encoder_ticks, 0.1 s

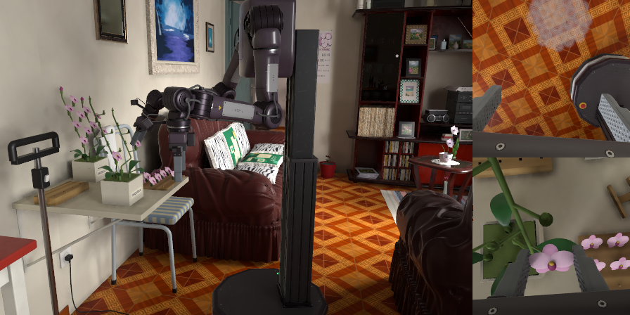R joints 21 18 -41 87 -11 -74 67, 576 -113 237, 48 -13 -87, -27 -96 -1, 47. L joints -5 -3 37 110 3 -104 -40, 342 440 252, 0 0 -100, 0 -100 0, 110. Torso joints 912. Base. Camera 246 1493 542, -6 -97 -23, -100 6 0
2290,2257,1585,3043,1922,1205,2814,47,1992,2015,2473,3302,2081,859,1590,110,912,0,0,2048

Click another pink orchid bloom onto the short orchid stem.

2290,2257,1585,3042,1922,1204,2814,62,1992,2015,2473,3301,2081,859,1590,110,912,0,0,2048
